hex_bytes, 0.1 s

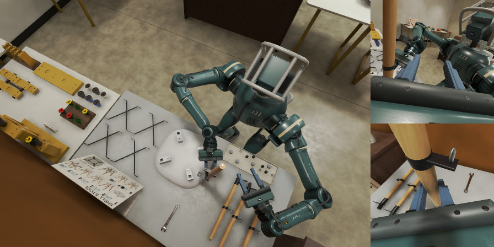R 64 995 164, 0 46 -89, -99 -11 -6, 26. L 200 851 143, -34 2 94, 94 -3 34, 50. Base. Camera 2003, -5 91 40, 100 6 0

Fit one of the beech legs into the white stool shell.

7A582D88A6FF74A8D9FEB8008008008008008008A9800800800
